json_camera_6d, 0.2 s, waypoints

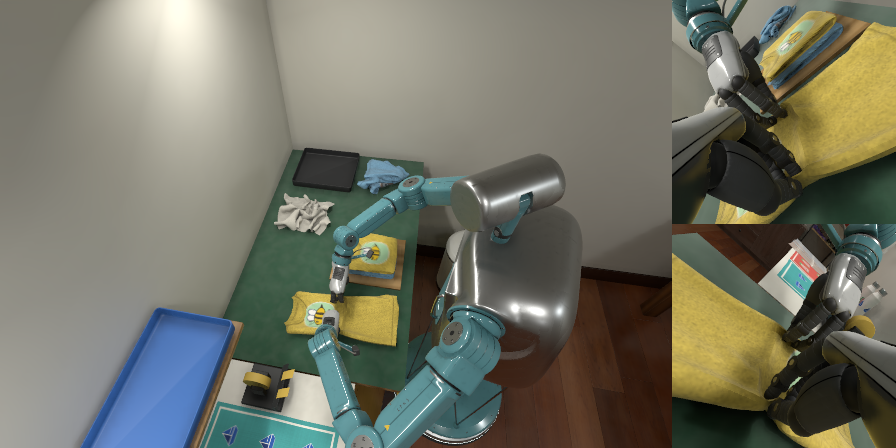R 15 253 1279, 3 68 74, -35 70 -63, 0, tips 15 44 123, 25 54 125, 4 55 125. L -6 347 1205, 5 56 83, 0 83 -56, 0, tips 15 -41 123, 23 -55 124, 5 -56 124. Base. Camera 1195, -5 -62 -78
{"right": {"position": [0.015, 0.253, 1.279], "rotation": [0.935, 0.243, -0.258, -0.353, 0.695, -0.626], "gripper": 0.000, "thumb": [0.015, 0.044, 0.123], "index": [0.025, 0.054, 0.125], "middle": [0.004, 0.055, 0.125]}, "left": {"position": [-0.006, 0.347, 1.205], "rotation": [0.999, -0.024, -0.044, -0.004, 0.829, -0.559], "gripper": 0.000, "thumb": [0.015, -0.041, 0.123], "index": [0.023, -0.055, 0.124], "middle": [0.005, -0.056, 0.124]}, "base": [0.000, 0.000, 0.000]}

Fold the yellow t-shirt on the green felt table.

{"right": {"position": [0.014, 0.240, 1.264], "rotation": [0.935, 0.243, -0.258, -0.353, 0.705, -0.615], "gripper": 0.000, "thumb": [0.020, 0.073, 0.107], "index": [0.019, 0.035, 0.116], "middle": [0.005, 0.045, 0.120]}, "left": {"position": [-0.008, 0.335, 1.190], "rotation": [0.999, -0.023, -0.045, -0.007, 0.823, -0.567], "gripper": 0.000, "thumb": [0.019, -0.073, 0.106], "index": [0.020, -0.035, 0.115], "middle": [0.005, -0.047, 0.120]}, "base": [0.000, 0.000, 0.000]}
